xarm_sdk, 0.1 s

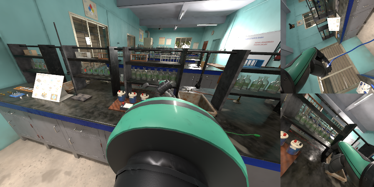R 41 -735 288, 0 -52 -85, -1 -85 52, 16, tips 15 25 125, 15 68 126, 7 44 74, -10 41 66, -22 40 59. L 586 128 572, 88 32 -34, -34 94 0, 1, tips 15 -35 124, 16 -58 125, 7 -45 64, -10 -42 57, -22 -42 52. Base. Head -75 26. Camera 35 -89 579, 22 -87 -44, -97 -26 2
right.set_servo_cartesian([41.3, -735.4, 287.7, 148.3, -0.2, -0.2])
right.set_gripper_position(143)
right.move_thumb(15.1, 24.9, 124.5)
right.move_index(15.1, 68.5, 125.7)
right.move_middle(6.7, 43.6, 74.1)
right.move_ring(-10.3, 40.6, 65.8)
right.move_little(-21.8, 39.6, 59.4)
left.set_servo_cartesian([585.8, 128.0, 571.7, 180.0, 69.9, -160.2])
left.set_gripper_position(12)
left.move_thumb(15.3, -34.9, 124.0)
left.move_index(15.9, -57.6, 125.4)
left.move_middle(6.8, -45.1, 63.9)
left.move_ring(-10.0, -42.2, 57.3)
left.move_little(-21.8, -41.6, 51.8)
base.move(0.0, 0.0, 0.0)
head.move(-74.9, 26.0)

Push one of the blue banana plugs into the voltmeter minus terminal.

right.set_gripper_position(148)
right.move_thumb(15.3, 24.7, 124.6)
right.move_index(14.9, 68.4, 125.7)
right.move_middle(6.6, 43.7, 74.3)
right.move_ring(-10.3, 40.5, 65.9)
right.move_little(-21.4, 39.6, 58.8)
left.set_servo_cartesian([585.7, 128.0, 571.8, 180.0, 69.9, -160.2])
left.set_gripper_position(0)
left.move_thumb(16.1, -42.2, 122.0)
left.move_index(17.0, -50.8, 123.2)
left.move_middle(6.6, -45.1, 63.3)
left.move_ring(-10.0, -42.2, 57.2)
left.move_little(-21.3, -41.3, 51.3)
base.move(0.2, 0.0, 0.0)
head.move(-74.8, 26.0)
